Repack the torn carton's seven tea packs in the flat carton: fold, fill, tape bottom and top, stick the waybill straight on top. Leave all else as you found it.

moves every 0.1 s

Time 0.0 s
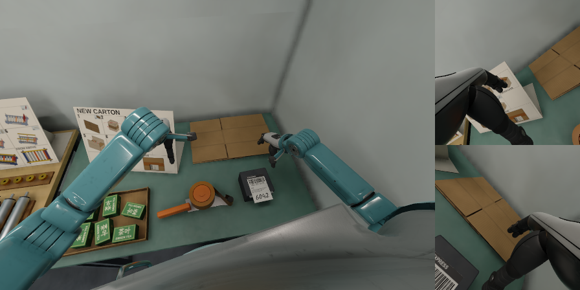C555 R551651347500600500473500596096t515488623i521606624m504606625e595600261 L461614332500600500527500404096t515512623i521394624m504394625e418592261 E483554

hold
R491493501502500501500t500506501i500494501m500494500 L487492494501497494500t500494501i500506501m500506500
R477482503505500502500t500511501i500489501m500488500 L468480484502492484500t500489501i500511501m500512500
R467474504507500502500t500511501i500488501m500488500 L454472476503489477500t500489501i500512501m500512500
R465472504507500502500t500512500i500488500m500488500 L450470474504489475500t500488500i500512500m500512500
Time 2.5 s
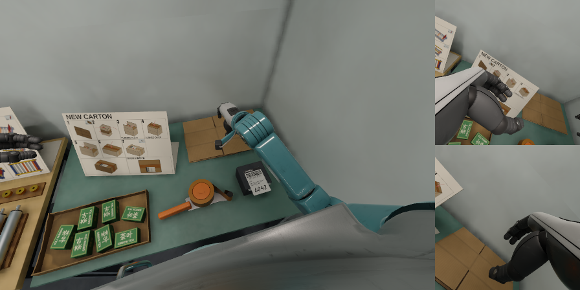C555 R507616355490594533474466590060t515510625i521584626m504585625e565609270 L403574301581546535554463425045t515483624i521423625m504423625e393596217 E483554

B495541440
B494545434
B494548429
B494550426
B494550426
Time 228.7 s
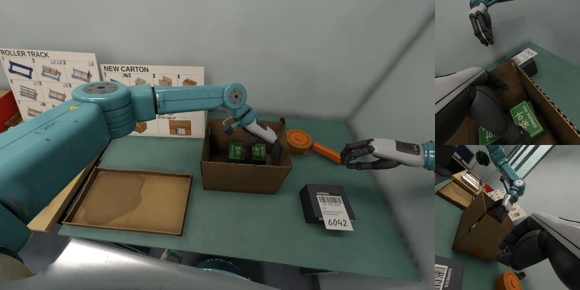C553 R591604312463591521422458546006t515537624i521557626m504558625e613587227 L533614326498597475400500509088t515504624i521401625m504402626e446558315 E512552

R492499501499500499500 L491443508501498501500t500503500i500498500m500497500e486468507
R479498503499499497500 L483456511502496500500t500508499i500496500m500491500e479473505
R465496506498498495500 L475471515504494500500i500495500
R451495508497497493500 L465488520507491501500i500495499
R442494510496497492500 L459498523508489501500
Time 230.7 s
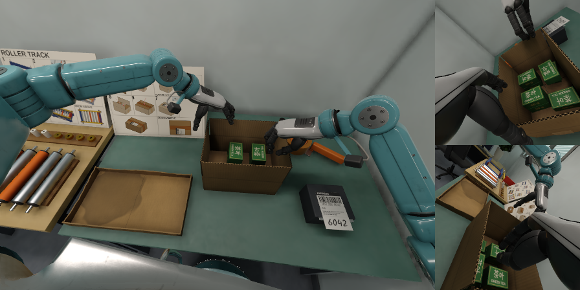C553 R541600320484598508411482542006t515537624i521557626m504558626e599589252 L497600348500600500403500475096t515512623i521394624m504393626e410548311 E512552

Le503527496
Le505528496
Le506528495
L500500500e508528494
Le510527494
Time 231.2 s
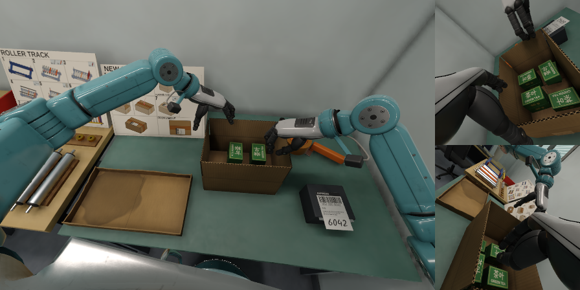C553 R541600320484598508411482542006t515537624i521557626m504558626e599589252 L497600348500600500403500475096t515512623i521394624m504393626e412563308 E512552

Le512527493
Le514527493
Le516526493
hold
Le506507498
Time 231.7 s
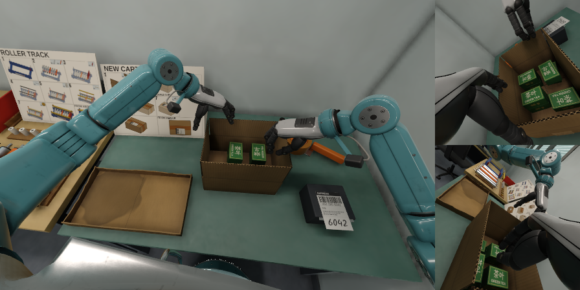C553 R541599320484598508411482542006t515537624i521557626m504558626e599589252 L497600348500600500403500475096t515512623i521394624m504393626e418575305 E512552

hold
hold
hold
R500515499 L500515502500498500500
R500529497 L499529504500497500500
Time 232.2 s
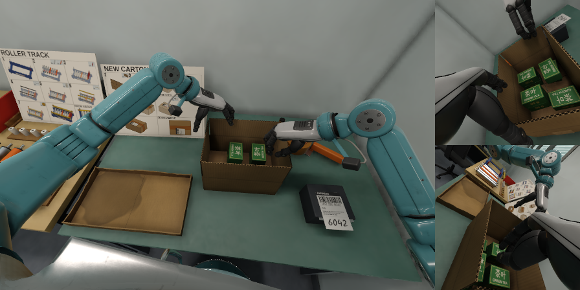C553 R541604320484598508411482542006t515537624i521557626m504558626e599590252 L497604348500600500404500473096t515512623i521394624m504393626e419577304 E512552

R499530493 L498530505500494500500
R499522490 L498522508500490500500
R499514484 L497514511500486500500
R499507480 L497507514500483500500
R498504478 L496503516500481500500
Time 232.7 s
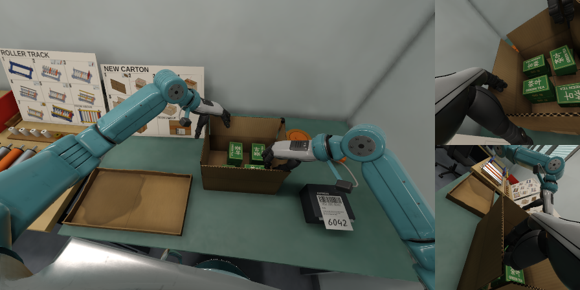C553 R540612312484598508411482542004t515538624i521557626m504558626e600594243 L496613353500600499412500452096t515512623i521394624m506394626e419581301 E512552

R499501481t500499501 L495502515500483500500
R503487497t501497501 L497502506501494500500
R509473513 L501501496501506500500m497500499
R517471521501500503500 L503500491500513500500m497500499
R527479521503500506500 L504500490500515501500
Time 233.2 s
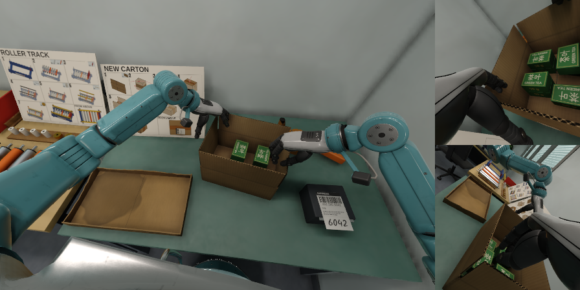C553 R544604314483598508411481542007t515536625i521557626m504558626e603591244 L496614354501600500412501452096t515512623i521394624m503394625e419581301 E512552

R539491517505500511500 L504499489500516501500m500499500
R546500514506500514500t500501500e507501484 L504499489500517500500
R541510511506500512500 L503500490499516500500m501500500
R530518508505500509500 L504500491499515500500
R514524505502500505500 L505499493500513500500
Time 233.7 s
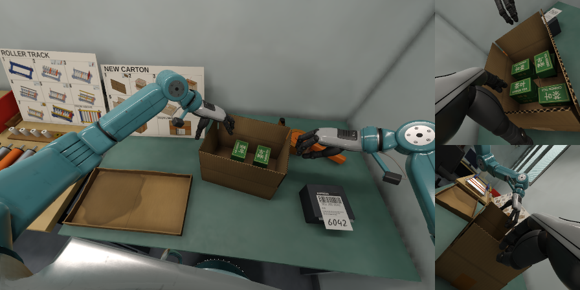C553 R564607321462591518418458539006t515536625i521557626m504558626e605591239 L498614348500600500402500482096t515512623i521394624m504394625e420580302 E512552

R500526503 L507498494500511500500
R489520502500500500500 L510497495499507500500
R481512501 L513497497499504500500
R476506501 L516498498
R473505502 L516499499
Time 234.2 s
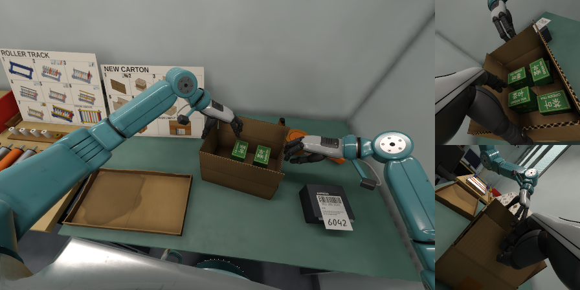C553 R557614323462591518418458539005t515537625i521557626m504556625e601595239 L504612346500600500400500492096t515512623i521394624m504394625e425579304 E512552

R472508502 L515499499
R471513502m500503501 L515500499
R473518501499500498500 L517504499
R475521501498500496500m500503501 L520507498t500496501
R480523501498500495500i500504501m500503501 L522511498t500494502
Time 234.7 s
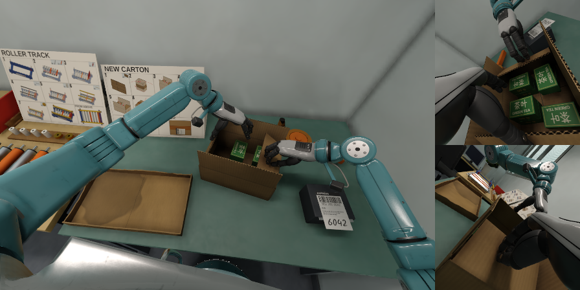C553 R543622324465592517417461539004t515536625i521553624m504557625e594599241 L513614345499600499400499492096t515518621i521394624m504394625e432579305 E512552

R486522501498500496500i501506502 L523516499t500492503
R492518500498500497500i500504501m500501500 L522521499t500490503
R497512500498500498500i500501500m500499500 L519524499501500499500t500489504
R502504500t502499500i500499500 L514525500t499488504
R505497499i500499500 L510524500t499489503
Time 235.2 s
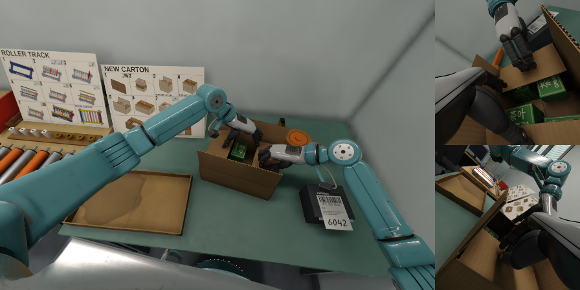C553 R540627324469594515415466540005t514538624i521558626m504558626e592600242 L522624345499600500400499491096t516515622i521394624m504394625e441582304 E512552

R508488500 L507523499t498490503
R510479501t501496501 L504520499t499491502
R510469504500500499500 L502515499m501497500
R508465505499500498500 L500511500t500495501
R504465502497501495500 L500508500t500498500
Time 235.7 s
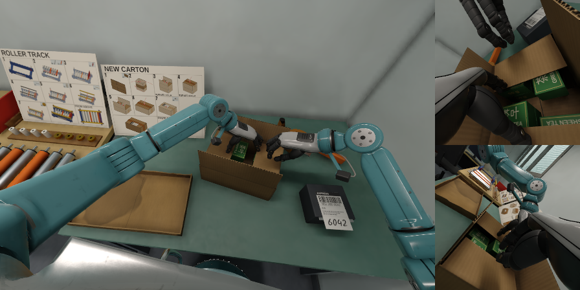C553 R545615325470594514415467541007t516536624i521558626m504558626e596596245 L524631345500600500400500491096t515507624i521394624m504396625e443584302 E512552

R500467499495503491500 L500507500t500499500m501496500
R497470496493504487500 Lt500499500
R495472493492504485500 Lt501500500
R494477488493503486500 Lm500494500
R494483480495503489500t499500500 Lt501500499
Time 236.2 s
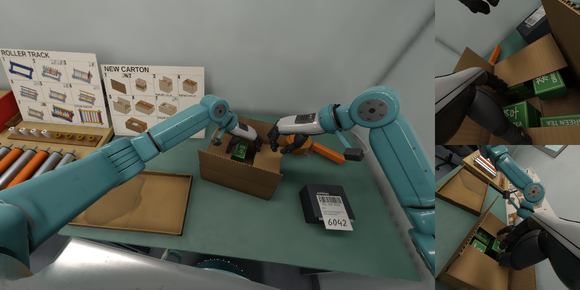C553 R544598320495600503413494549007t516536624i521558626m504558626e599586255 L524632345500600500400500491096t515509624i521394624m504396626e444584302 E512552

R493490470496502493500 Li500501500m500493499
R492496462498501496500
R492501457 Lt501498500
R492503457499500500500e506511478 Li500499500m500492499
R495502472 Lm500492498
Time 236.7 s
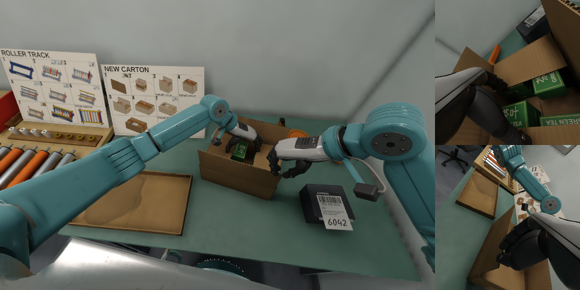C553 R539597300500600501414500551007t515536624i521558626m504558626e603588249 L524632345499600500400499491096t515509623i521394624m504395626e444584302 E512552

Lt502499500
R500501500 Lm500492498
L500504499t502499501
hold
Lm500492498
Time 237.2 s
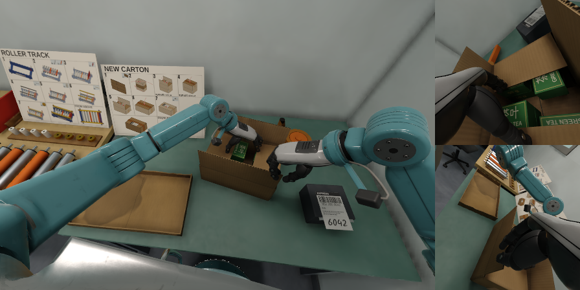C553 R539597299500600500414500551007t515536624i521558626m504558626e603589247 L524632345499600500400499491096t515508623i521394624m504394626e443584302 E512552

Lt502499500
hold
Lt503499500
hold
hold
Lm501492498
hold
hold
Lm501491498
hold
hold
Lt503499500
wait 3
Lt504500501
hold
hold
Lm500492499
hold
hold
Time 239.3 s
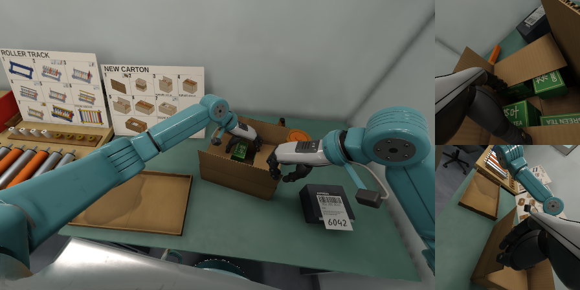C553 R539597299500600500414500551007t515536624i521558626m504558626e603589247 L524632345499600501400499492096t516508623i521394624m504394625e443584302 E512552

hold
hold
hold
hold
hold
hold
hold
Lm500492498
hold
hold
Lm501492498
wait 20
Lt503500499
hold
hold
Lt506500500
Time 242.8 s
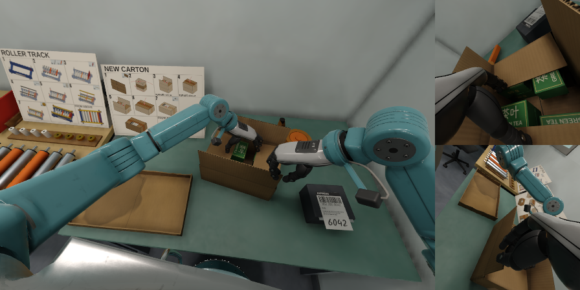C553 R539597299500600500414500551007t515536624i521558626m504558626e603589247 L524632345499600501400499492096t516509622i521394624m504393625e444584302 E512552

Lt505499500
Lt504499500
hold
Lt502499500m500493498
R496500500500504500500 L500503499
R487499500500510500500 L500500499m500494498
R480499500500515500500 L501497499
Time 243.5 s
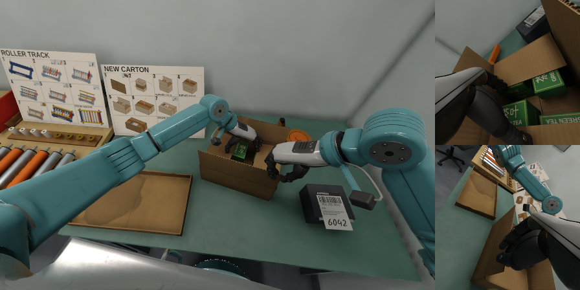C553 R536597299500600500417500556007t515536624i521558626m504558626e601590248 L524632345499600500400499492096t517508622i521394624m504392624e443584302 E512552

R479500500500516500500 L501495499500501499500
R482505500500513500500 L501495500500505499500m500496499
R488513502500508500500 L503497501499511500500
R492521503500504500500 L505499502499515500500t499501500m501497500
R495525503 L506501503500516500500
